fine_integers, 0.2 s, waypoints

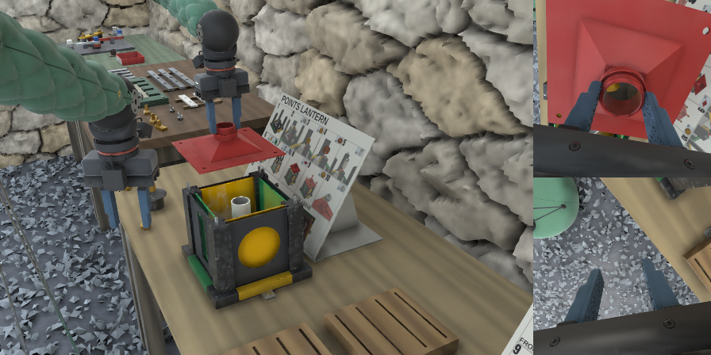R 369 -446 231, 0 0 -100, 87 -50 0, 45. L 647 -209 275, 0 0 -100, 100 -2 0, 47. Camera 250 -1220 660, 40 81 -43, 89 -46 -4
36907,-44568,23144,-27162,-15751,21,4492,64709,-20920,27506,-22380,-22003,-20,4743

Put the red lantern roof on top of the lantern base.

36862,-44544,23179,-27171,-15744,11,4492,63322,-26439,27681,-22411,-22011,-13,3737
